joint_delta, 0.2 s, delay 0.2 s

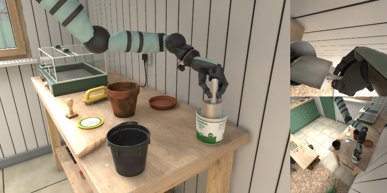R joints -77 33 60 68 -34 -59, 365 499 194, 58 -39 -72, 61 79 5, 9, tips 15 36 124, 22 61 125, 5 60 125, -12 43 56, -28 40 51. Torso joints 581. Base. Camera 817 -63 453, -79 50 -36, 55 84 -3

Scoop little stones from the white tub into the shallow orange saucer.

R520483499439470566491t503524490i499486495m500489495r500500500l500500500 B500500500
